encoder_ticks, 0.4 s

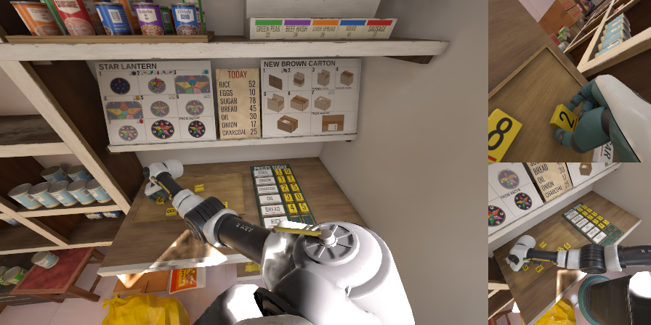R joints 52 -4 41 24 -64 -61, 676 -120 25, 15 -8 -98, 57 82 2, 18, tips 15 23 125, 15 70 126, 7 44 74, -10 40 66, -22 39 59. Torso joints 448. Base. Head -45 40. Camera 53 -63 660, 54 -54 -65, -71 -71 0
2638,2003,2518,2323,1325,1354,18,15,23,125,15,70,126,7,44,74,-10,40,66,-22,39,59,448,0,0,2048,1536,2504

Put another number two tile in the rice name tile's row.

2632,2002,2537,2320,1313,1360,2,16,37,121,16,56,123,7,44,69,-10,40,62,-21,39,56,448,0,0,2048,1537,2504
